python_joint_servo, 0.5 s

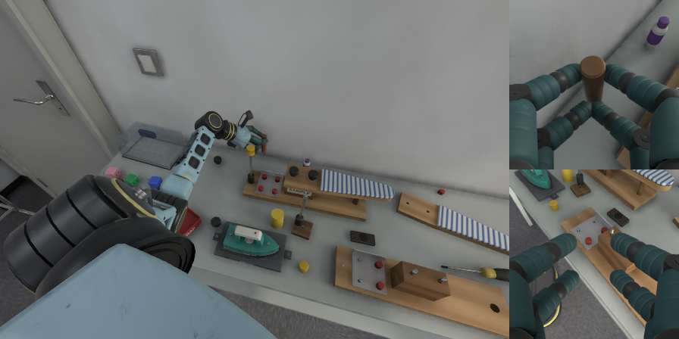R joints 3 79 -12 106 133 -63 11, 432 -251 1054, 15 84 -53, 98 -17 0, 26, tips 19 -21 131, 19 21 131, -19 22 131, -19 -22 131. L joints 14 28 24 73 62 -66 32, 578 460 919, 74 -31 -60, -38 -92 0, 13, tips 18 14 130, 19 -16 131, -19 -8 130, -19 3 129. Torso joints 775. Base. Head 43 49. Camera 110 53 1473, 48 45 -75, 68 -73 0
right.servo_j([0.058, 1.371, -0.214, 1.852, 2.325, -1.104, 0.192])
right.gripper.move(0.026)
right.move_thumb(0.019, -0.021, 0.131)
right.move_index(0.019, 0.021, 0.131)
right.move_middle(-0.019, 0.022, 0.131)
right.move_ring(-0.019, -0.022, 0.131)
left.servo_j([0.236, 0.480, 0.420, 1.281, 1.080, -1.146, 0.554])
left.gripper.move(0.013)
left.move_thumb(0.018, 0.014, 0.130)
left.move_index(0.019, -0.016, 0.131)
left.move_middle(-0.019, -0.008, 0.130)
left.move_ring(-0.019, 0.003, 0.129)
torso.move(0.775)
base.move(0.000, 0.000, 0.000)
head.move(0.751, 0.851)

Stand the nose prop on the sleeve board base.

right.gripper.move(0.027)
right.move_ring(-0.019, -0.022, 0.130)
left.servo_j([0.304, 0.595, 0.409, 1.546, 1.173, -1.464, 0.745])
left.gripper.move(0.000)
left.move_thumb(0.018, 0.002, 0.126)
left.move_index(0.019, 0.002, 0.123)
left.move_middle(-0.019, 0.008, 0.122)
left.move_ring(-0.019, -0.011, 0.121)
head.move(0.748, 0.851)
